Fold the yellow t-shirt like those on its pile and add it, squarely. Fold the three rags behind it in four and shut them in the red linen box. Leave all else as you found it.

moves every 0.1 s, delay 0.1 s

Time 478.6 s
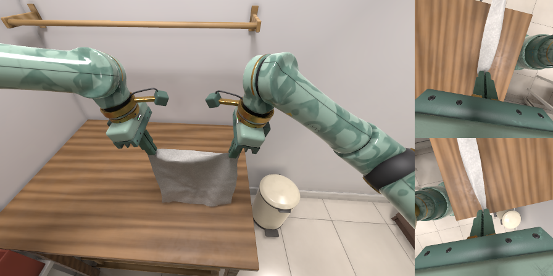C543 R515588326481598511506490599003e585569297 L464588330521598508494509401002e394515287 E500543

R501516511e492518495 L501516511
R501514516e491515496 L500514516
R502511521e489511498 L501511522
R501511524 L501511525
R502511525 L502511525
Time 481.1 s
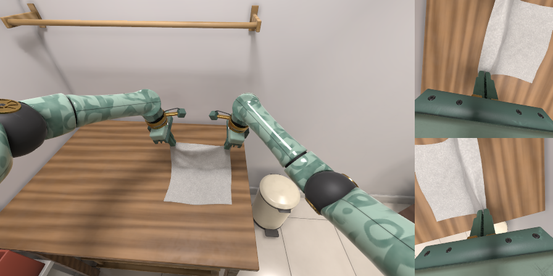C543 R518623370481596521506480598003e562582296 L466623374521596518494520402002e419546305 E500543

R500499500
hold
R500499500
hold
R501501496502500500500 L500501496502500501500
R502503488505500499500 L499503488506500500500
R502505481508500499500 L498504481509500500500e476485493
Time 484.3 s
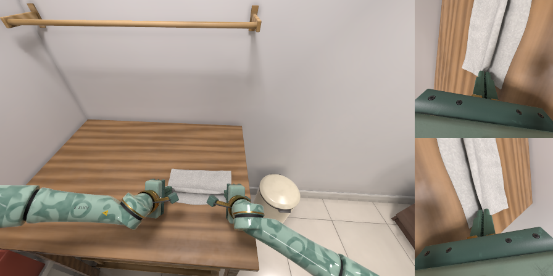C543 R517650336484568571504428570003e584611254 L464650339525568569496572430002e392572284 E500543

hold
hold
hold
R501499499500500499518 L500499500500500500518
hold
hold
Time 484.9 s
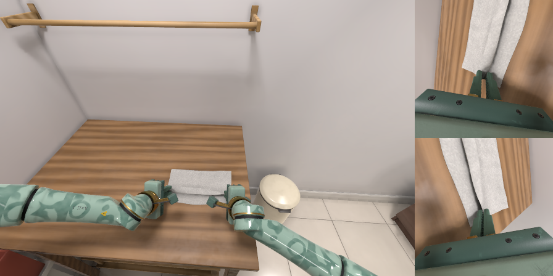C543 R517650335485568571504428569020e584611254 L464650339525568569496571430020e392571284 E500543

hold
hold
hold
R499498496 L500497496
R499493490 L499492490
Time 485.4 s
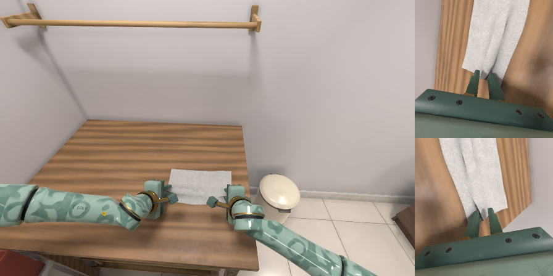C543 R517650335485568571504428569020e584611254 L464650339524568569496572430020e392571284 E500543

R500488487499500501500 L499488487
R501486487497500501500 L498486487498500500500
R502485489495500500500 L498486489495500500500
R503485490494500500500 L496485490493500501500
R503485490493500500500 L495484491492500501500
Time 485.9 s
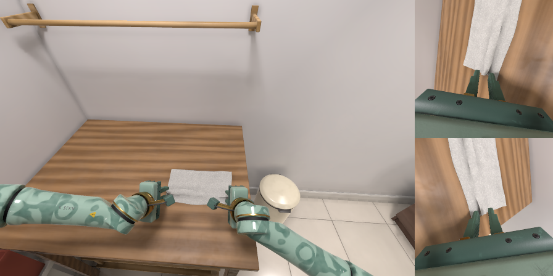C543 R518643328484572567504433574021e586611251 L462643332524572565495567426020e388567283 E500543

R505484491492500500500 L495484491492500500500
R506482493492500500500 L494483493492500500500
R507481495492500501500 L493482495492500500500e493476501
R506485497494500501500 L493485497494500501500
R503492499 L497492498
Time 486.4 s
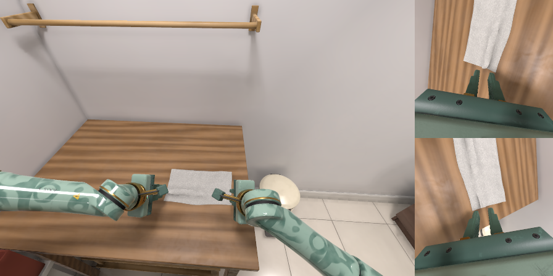C543 R521634325483580557505443582021e586611253 L459634329523580555495557418020e384556283 E500543

hold
hold
hold
R498501508494501499525 L503502508494499502525
R497503515488502498500 L506504515488499503500
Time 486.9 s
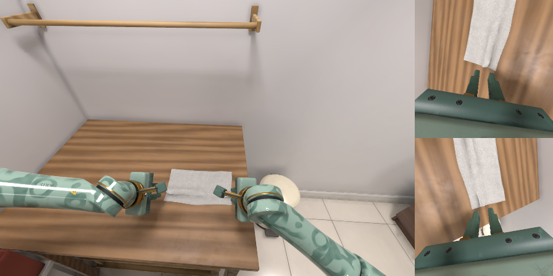C543 R521634326484582554505446584035e584611255 L459634330522583552495554416020e385555285 E500543

R496506519485502497500 L508505519485499504500
R496507518485501497500 L507506517485499504500
R496507516485501497500 L506507515485499504500
R496508515485501497500 L506509514485499504500
R497509514485501498500 L505510514485499504500
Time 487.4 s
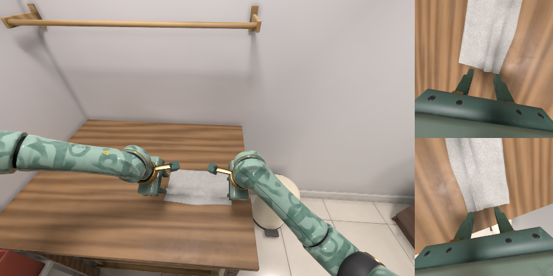C543 R519638336489595530505470595046e572608269 L462638339515595528493530405045e399548296 E500543

R497510514485501498500 L505511513486499504500
R497511513485501498500 L505511512486499504500
R497513512486501497500 L505513512485499504500
R498517511486501497500 L504518511485499504500
R499519509486500498500 L504520509486500504500
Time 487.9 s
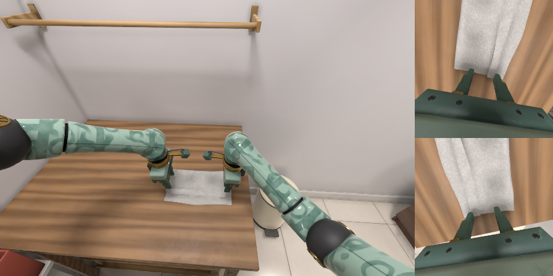C543 R517645343494600503506497600046e560600281 L465645346507600503494503400045e415553303 E500543

R499512505491500499500 L502513504492500502500
R500504501 L501504501
hold
hold
hold
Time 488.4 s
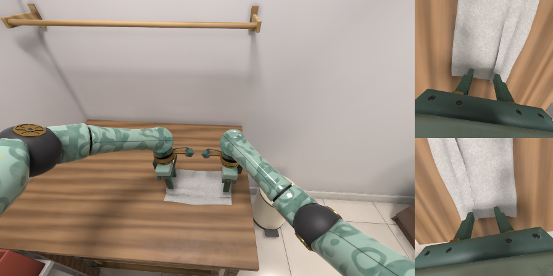C543 R517649344495600495506505600046e557596285 L465649347505600495494496400045e420557304 E500543

hold
R500506499 L499507500
R500512499 L500514500
R500510500 L501512499
hold
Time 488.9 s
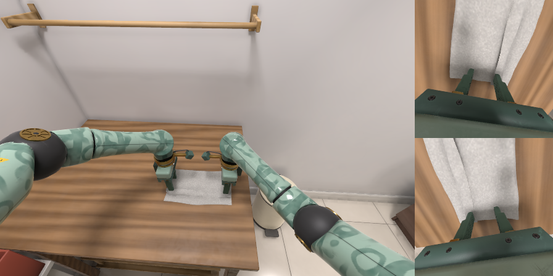C543 R517652344495600495506505600046e556596284 L465653347505600495494496400045e422560303 E500543

hold
hold
hold
R500501499 L500501500
R500502499 L500502500
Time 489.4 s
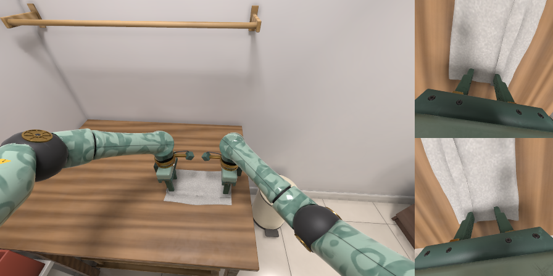C543 R517652344495600496506505600046e556596284 L465653347505600496494496400045e422560303 E500543

Le503499501
hold
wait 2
R500500500 L500500499
R500501500 L500501499
hold
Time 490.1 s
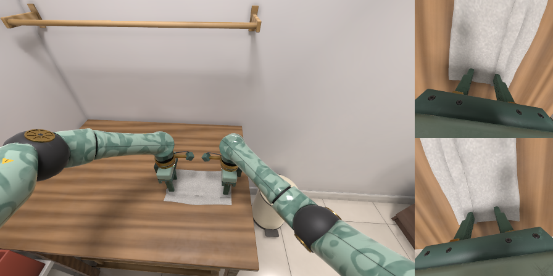C543 R517653344495600496506505600046e556596284 L465654347505600496494496400045e422560303 E500543

R500500499
hold
hold
R500501500
hold
R500501499
L500500500
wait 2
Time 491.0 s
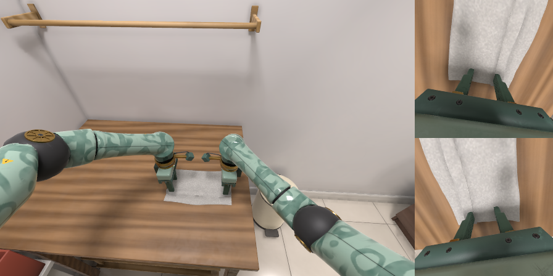C543 R517653344495600496506504600046e556597284 L465654347505600496494496400045e422561303 E500543

R500501497500500500525 L500500497499500500525
R500501494 L500500494
L499500495
hold
R500501499499500500497
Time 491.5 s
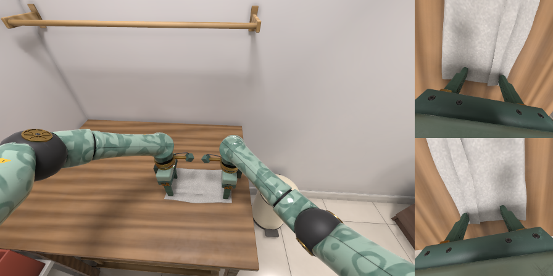C543 R517653343495600497506504600071e557598283 L465654346505600495494496400070e421560303 E500543

R500501498499500500490
hold
R500501499499500500510
hold
hold
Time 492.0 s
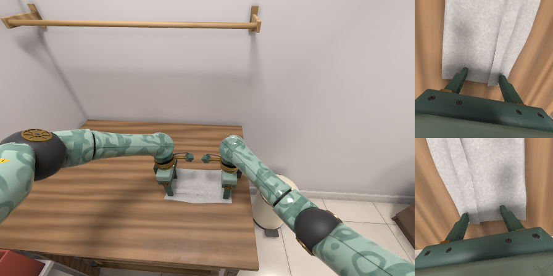C543 R517653343495600496506504600070e557598283 L465654346505600495494496400070e421560303 E500543

hold
R500496499502500499500 L500495500502500501500
R500492499503500498500 L500490500503500502500
R500493499 L500491500503500502500
R500496500
R500499500500500500500
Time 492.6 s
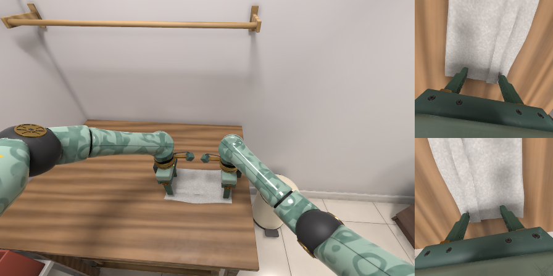C543 R517651343497600499506501600071e558598282 L465651346503600499494499400070e420557304 E500543

hold
R500500501500500500493 L501500500500500500493
R501500508 L501500507
R501501515500500500493 L501501514
R501501512 L500501512500500500493
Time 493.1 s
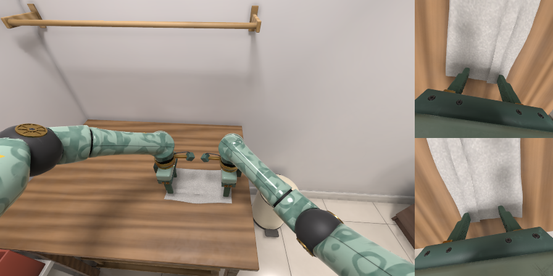C543 R517651345497600499506502600057e556596285 L465651348503600499494499400063e422559304 E500543

R500500504501500500493 L500501505
R500499500501500500500 L500499500500500500493
R500499499500500500493
L500500500500500500493
R500500500500500500493 L500500500
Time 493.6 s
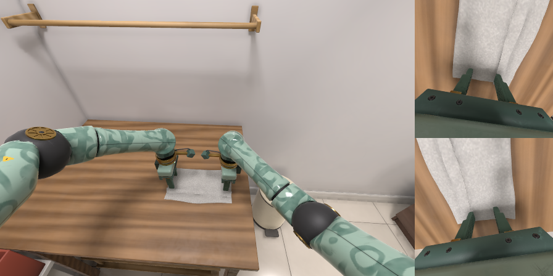C543 R517652347497600499506501600043e556595285 L465652350503600498494499400042e423559304 E500543

L500500499500500500493
R500501499 L500501499
R500505499 L500506500
R500508499 L500509500
L500506500
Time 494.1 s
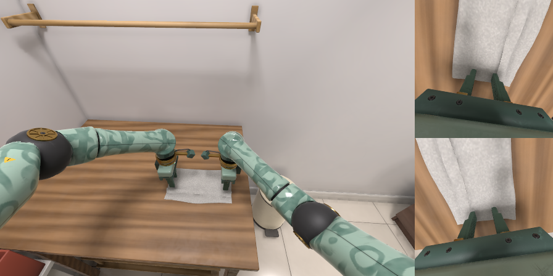C543 R517653347497600499506501600036e555595285 L466654350503600498494498400035e424561303 E500543

R500501500 L500502499
hold
hold
R500501498500500500520 L500501498500500500520
R500501496 L500501496
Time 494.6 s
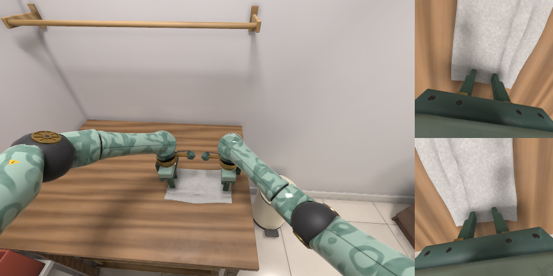C543 R517654347497600499506501600036e555595285 L465654350503600499494499400036e424561304 E500543

hold
R500501498
hold
hold
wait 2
R500501497499500500518 L499501496500500500518
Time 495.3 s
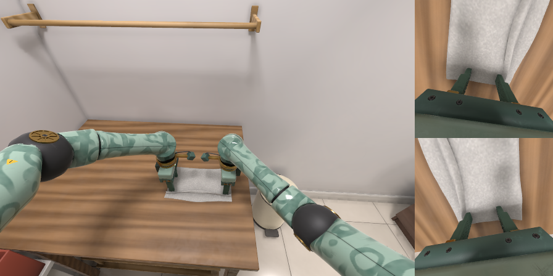C543 R517654346497600500506501600056e556596285 L466654350503600499494499400055e424561303 E500543

R500501495 L499501494
R500501495
L500501498
hold
hold
hold
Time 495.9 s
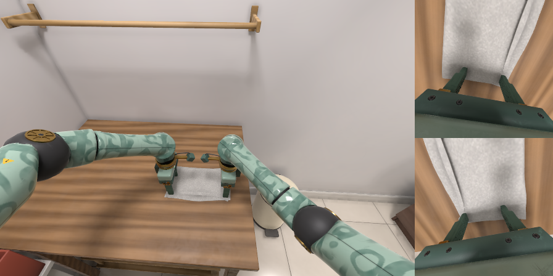C543 R517654345497600499506501600074e556597284 L465654348503600499494500400073e422560303 E500543

hold
R501501496500500500517 L500501496499500500517
R500501494 L500501493
R500501495
R500501497499500500497
hold
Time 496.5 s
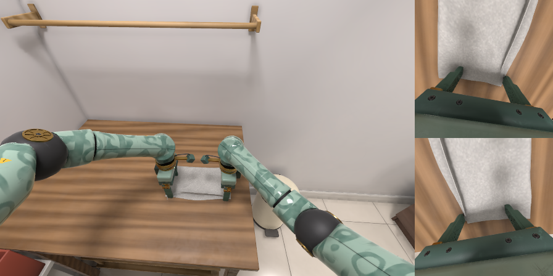C543 R517654344497600500506500600088e557598283 L465654347503600499494499400090e422560303 E500543

hold
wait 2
R501492499 L499491499e497491502
R502483499499500501503 L498481499e493484502
R502479500500500502500 L496477500501500498500e486482500
R501481500500500502500 L494478500502500495500
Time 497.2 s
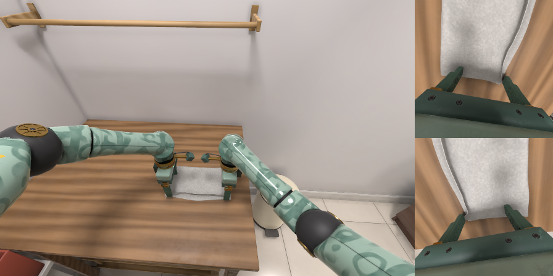C543 R518649343496600499506501600091e558598282 L465649346503600499494499400090e419555303 E500543

R501484500500500502500 L490481500502500494500
R501484500501500503500 L486482501502500494500
R502486499501500504500 L481484501502500494500
R502488499 L480486500502500495500
R500493500500500502500 L486491500501500497500
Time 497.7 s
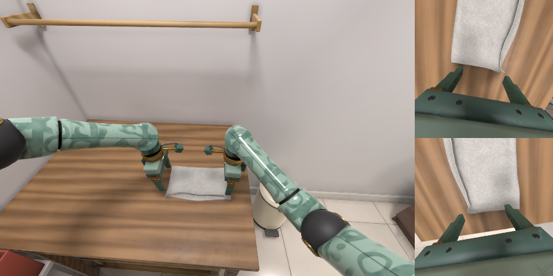C543 R518641343491600501506500600091e561598282 L458640347513599503494504400090e405550299 E500543

hold
hold
L501500499500500500500
hold
R498499500500500499493 L499498499501500500493
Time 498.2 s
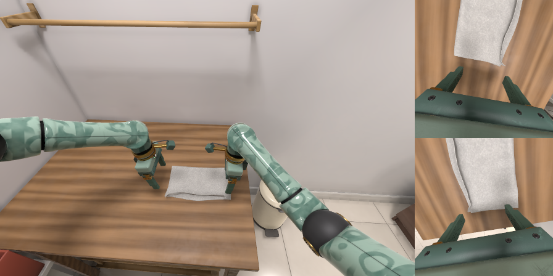C543 R518640343490599500506500600091e561598282 L455639347515599504494505400090e403550298 E500543

R486500502 L496492496504500499500
R472501504500500498500 L492484493508500498493
R465502504500500497493 L490479490509501497500
R467502504500500497500 L490478489510501497493e475483484
R472504503500500498493 L491478489510500497500
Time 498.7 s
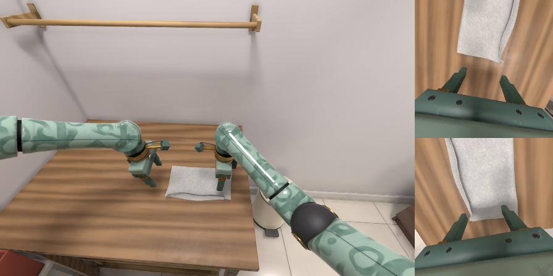C543 R507641345493600500506501600077e550593286 L452632344518597514493516401069e393543293 E500543

R475505503500500498500 L491478489509500497493
R477506502500500498493 L490477489509501497500
R479507502500500498500 L489477490510501497493
R483509501500500499493 L490476489510501497500
R485512500 L490475488510501497493
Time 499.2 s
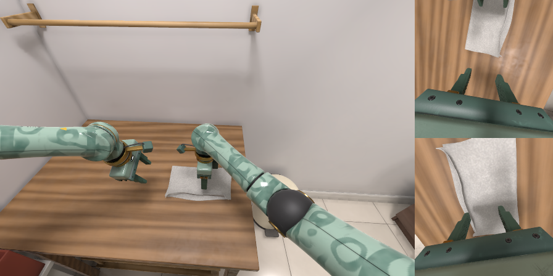C543 R495645347497600499506502600056e538586289 L447621339523592531494534406055e380539281 E500543

R488515500501500500493 L489475488511500497500
R489515500 L490476489510500497493
R493510500500500500493 L494485493506501499500
L498494497503500500493
L500500500501500500500
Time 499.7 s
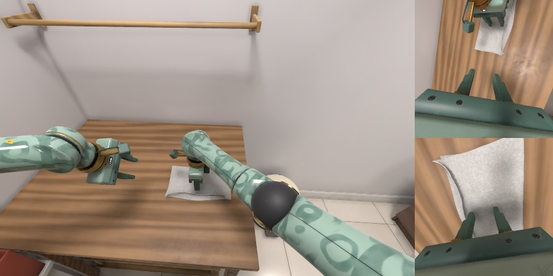C543 R489651347498600498506502600042e532581290 L442610334527585545494548412034e372539270 E500543

L500500500500500500496
hold
R500500500
R500505500
R500509499
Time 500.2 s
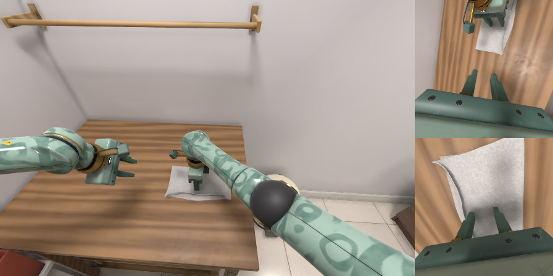C543 R489651347497600499506502600042e531581290 L442610334527585545495548413030e371539269 E500543

R500507499
R500502500
R501500500501500500497
hold
hold
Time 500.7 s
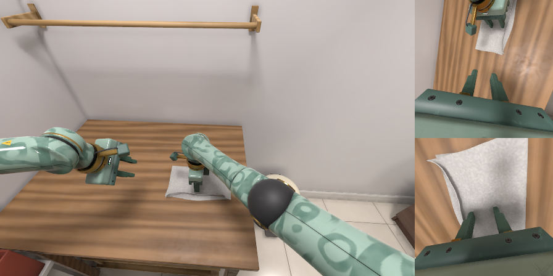C543 R490654347497600499506501600039e531581290 L442610334527585545495548413030e371539269 E500543

hold
hold
R500500497500500500523
R500500494
R500500495
hold
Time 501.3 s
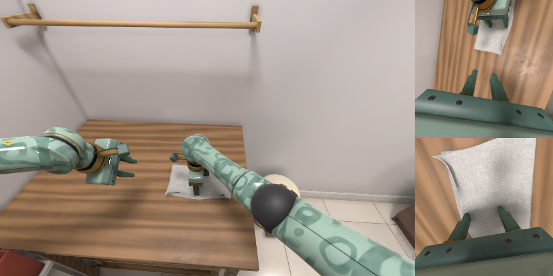C543 R489654346497600500506501600062e532583289 L442610334527585545495548413030e371539269 E500543

hold
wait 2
R500500496499500501522
R500500494
R500500495500500500500
hold
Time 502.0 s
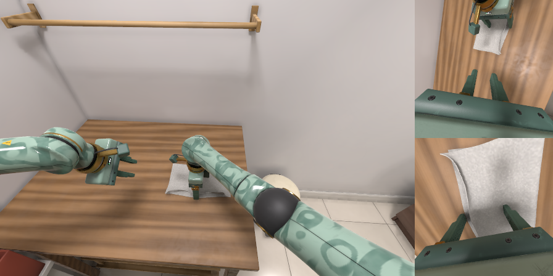C543 R489654344497600499506501600084e534586288 L442610334527585545495548413030e371539269 E500543

hold
hold
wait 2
R501486500
R501473502500501500500
R501472503500508500500
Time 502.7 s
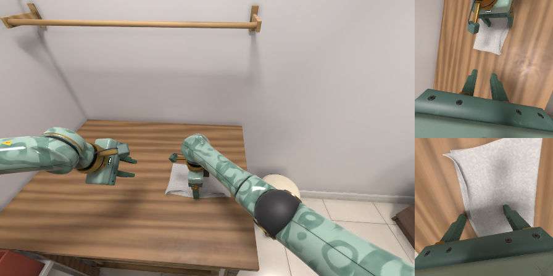C543 R490650344497600499506501600084e535586288 L442610334527585545495548413030e372539269 E500543

R501481503500514499500
R501490502499511499500
hold
hold
hold
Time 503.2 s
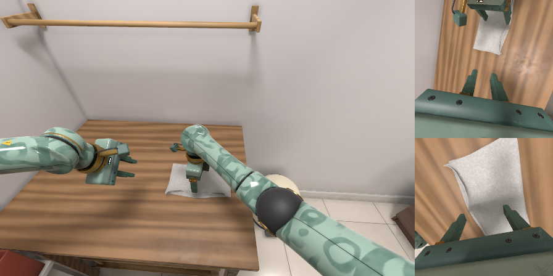C543 R490644345497600499520502598084e535586288 L442610334527585545495548413030e371539269 E500543

R500494502501508500493
R501489504501516499500
R501488505500519499493
R501490505500519499500
R502493505500520499493
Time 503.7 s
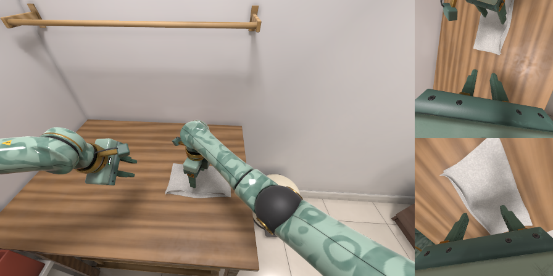C543 R490640347498600500540501591072e535585289 L442610334527585545495548413030e371539269 E500543

R502495504500520498500
R501495504500520498493
R501496504500519499500
R501498504501519500493
R502500503501519500500
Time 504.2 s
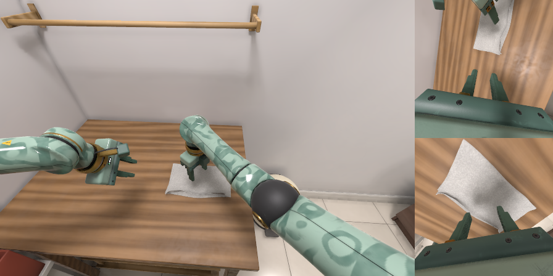C543 R491637350500600500573500569051e532581290 L442610334527585545495548413030e372539269 E500543

R501500502500519500495
R501500502500520499500
R500499502500520499500
R500499502500519500500
R501499503501519500500
